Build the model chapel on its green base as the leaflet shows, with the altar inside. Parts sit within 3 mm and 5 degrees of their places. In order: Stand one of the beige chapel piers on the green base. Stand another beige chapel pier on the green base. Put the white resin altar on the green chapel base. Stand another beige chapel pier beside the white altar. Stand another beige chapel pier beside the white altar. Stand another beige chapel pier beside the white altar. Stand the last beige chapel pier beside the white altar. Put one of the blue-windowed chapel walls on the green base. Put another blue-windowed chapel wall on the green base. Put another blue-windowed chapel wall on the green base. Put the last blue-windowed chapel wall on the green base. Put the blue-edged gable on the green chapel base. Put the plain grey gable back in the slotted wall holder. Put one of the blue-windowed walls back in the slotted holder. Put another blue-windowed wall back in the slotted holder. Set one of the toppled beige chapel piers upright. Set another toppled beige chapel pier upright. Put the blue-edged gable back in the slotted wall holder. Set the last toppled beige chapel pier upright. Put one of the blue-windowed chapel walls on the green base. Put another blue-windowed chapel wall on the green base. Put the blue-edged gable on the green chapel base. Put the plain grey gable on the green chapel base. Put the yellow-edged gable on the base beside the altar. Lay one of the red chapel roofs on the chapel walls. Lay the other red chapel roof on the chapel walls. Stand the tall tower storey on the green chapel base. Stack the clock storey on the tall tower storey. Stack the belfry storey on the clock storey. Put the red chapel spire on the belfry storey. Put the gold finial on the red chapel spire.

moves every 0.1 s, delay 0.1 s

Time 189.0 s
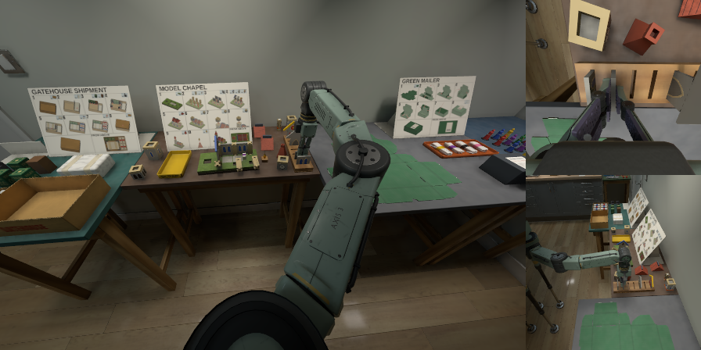C543 R544612406499600499491501600006e550560317 E495543

hold
R500500500500500500512
hold
hold
hold
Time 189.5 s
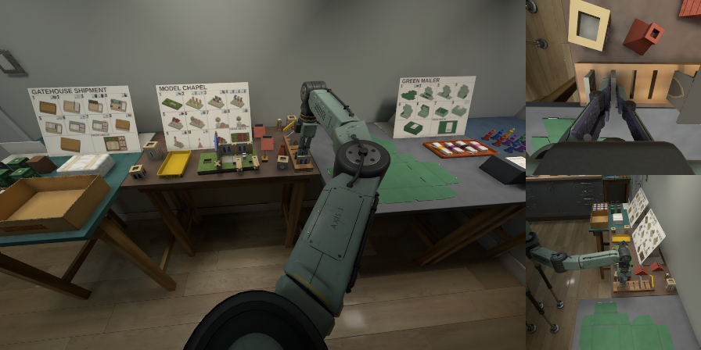C543 R544612406499600499491501600012e550560317 E495543

R500499500
R500495500
R500488500
R499478500
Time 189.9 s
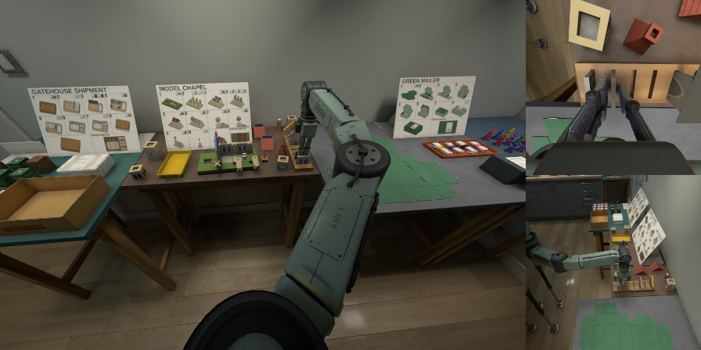C543 R544611406499600499491501600018e550560317 E495543

R498472498501500500520e496484499
R496478496504496497500
R494489494508492493500
R491497491511490492500
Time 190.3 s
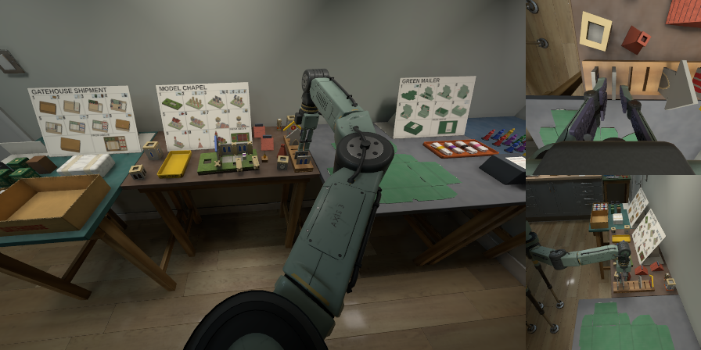C543 R543602405501600502489498599024e550555315 E495543

R489498490512489491500
R489498488512489491500
R488499488512488491500e522497476
R488498489512488491500e521501477
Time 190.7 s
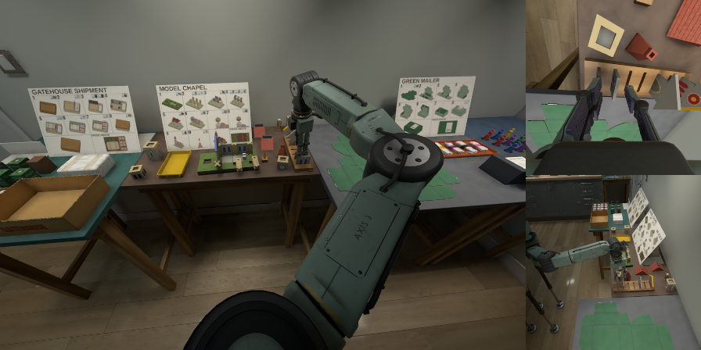C543 R539601401513597519473485595038e560550304 E495543

R488499490513488491500e518501479
R488498489512489491500e518506480
R488498489512489492500e516509483
R488498489512489491500e514504482
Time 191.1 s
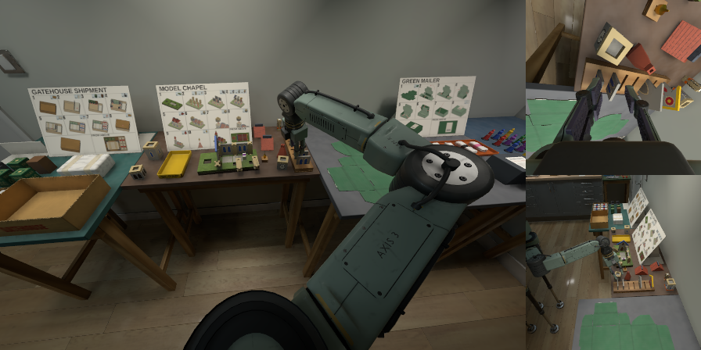C543 R534600397521590539455473585038e568551295 E495543

R488499489512489491500
R488500489512488491500
R488501490512488491500
R487501490512488491500
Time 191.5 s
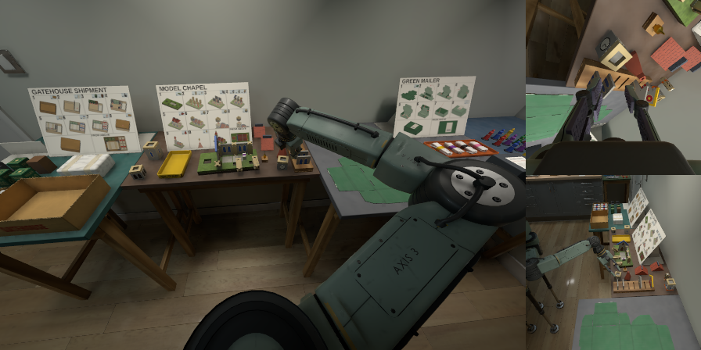C543 R529599392524578558438466571038e573551288 E495543

R487501491512489491500
R488502491512489491500
R488503491512489491500
R487504492512489491500
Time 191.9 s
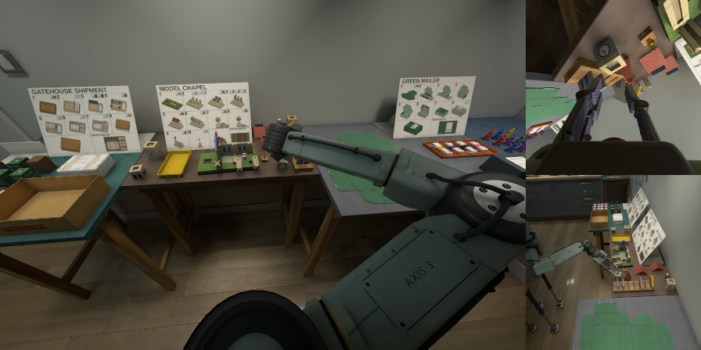C543 R523600388522563574423465553038e576552282 E495543

R486504492513488491500
R486506492513488490500
R487506492513488490500
R486507493512488491500
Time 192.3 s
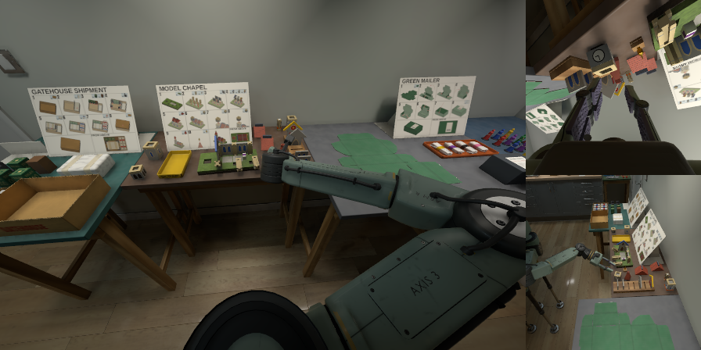C543 R518601385516546588411469533038e579557278 E495543

R486508493512489491500
R486508493513489491500
R485509493513488491500
R485510494513488491500
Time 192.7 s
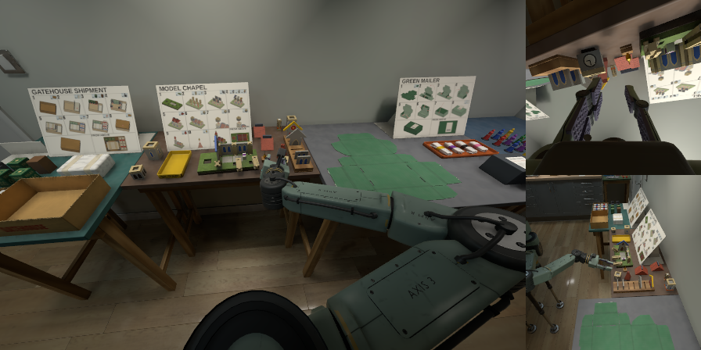C543 R512604382506528596403477513038e582565276 E495543

R485510494513488490500
R485510494513488490500
R485510494512489491500e503522495
R485512496510491493500
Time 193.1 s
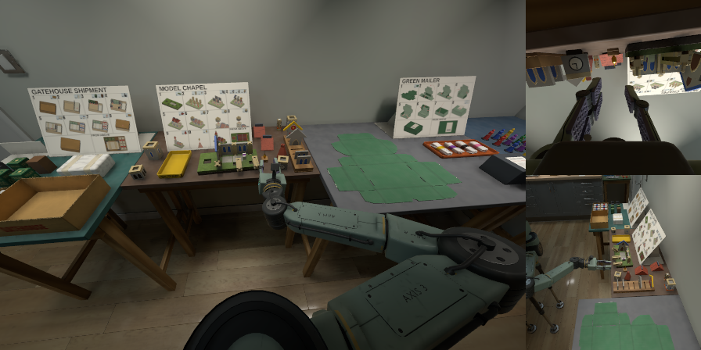C543 R506608379494512599401489495038e584576273 E495543

R485514498508493495500
R486516500504496497500
R488514502
R491511502
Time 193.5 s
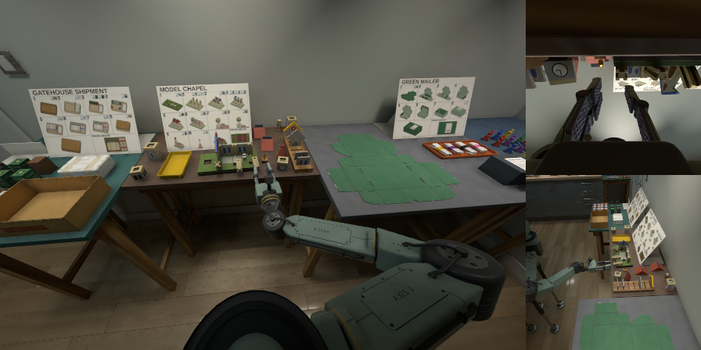C543 R499615378483500598402500483038e584586274 E495543

R493508502
R496505501
R498503501
hold
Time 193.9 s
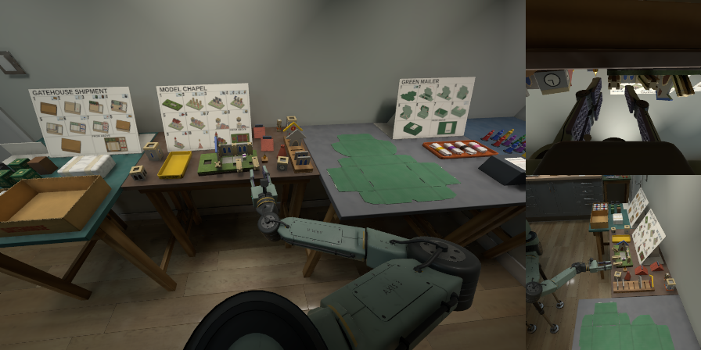C543 R496619379483500598402500483038e582589278 E495543

hold
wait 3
R499501504500499500500
R498501509
R497500514500499500500
